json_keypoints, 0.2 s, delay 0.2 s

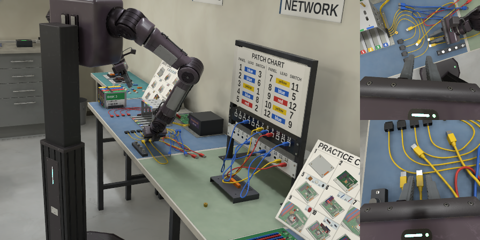R 368 -80 16, 36 61 -70, 86 -51 -1, 23. L 350 49 286, 28 -32 -90, -77 -64 -1, 23. Base. Camera -1177 -1419 805, 76 57 -31, 61 -79 4
{"right": {"points": [325.8, -153.6, 100.8, 350.0, -69.0, 16.4, 387.0, -90.7, 16.1]}, "left": {"points": [316.8, 87.3, 394.8, 333.8, 34.7, 286.2, 366.7, 62.3, 286.5]}, "base": [0.0, 0.0, 0.000]}

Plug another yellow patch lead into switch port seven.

{"right": {"points": [324.7, -153.2, 100.3, 359.5, -74.7, 15.9, 376.7, -85.0, 15.9]}, "left": {"points": [316.6, 87.0, 394.9, 333.7, 34.5, 286.2, 366.5, 62.1, 286.5]}, "base": [-0.1, 0.1, 0.000]}
